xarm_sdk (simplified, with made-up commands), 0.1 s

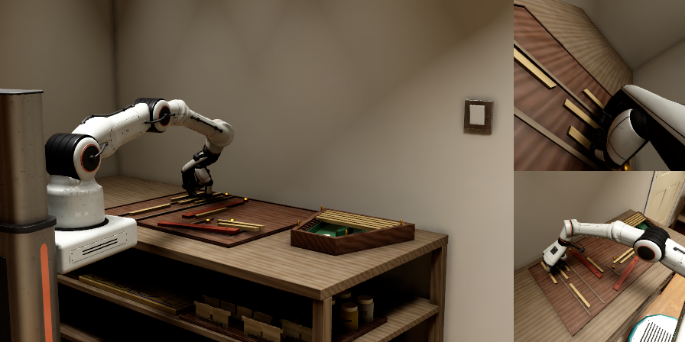R 864 135 833, 18 -5 -98, 21 98 -1, 0, tips 25 51 155, 26 80 157, 9 61 96, -14 57 85, -30 57 77. Base. Camera -1354 -1314 1414, 86 47 -18, 48 -88 0
arm.set_servo_cartesian([863.6, 134.9, 833.5, -179.3, 10.7, 167.8])
arm.set_gripper_position(0)
arm.move_thumb(24.5, 50.7, 154.5)
arm.move_index(26.0, 80.1, 156.8)
arm.move_middle(9.2, 60.8, 95.6)
arm.move_ring(-13.6, 57.1, 85.3)
arm.move_little(-29.7, 57.1, 76.7)
base.move(0.0, 0.0, 0.0)

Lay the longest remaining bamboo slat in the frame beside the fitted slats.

arm.set_servo_cartesian([863.2, 134.4, 837.2, -179.3, 10.7, 167.8])
arm.move_thumb(24.6, 55.3, 152.2)
arm.move_index(26.8, 75.3, 154.7)
arm.move_middle(9.2, 60.8, 92.5)
arm.move_ring(-14.5, 57.9, 82.4)
arm.move_little(-29.4, 57.7, 74.5)
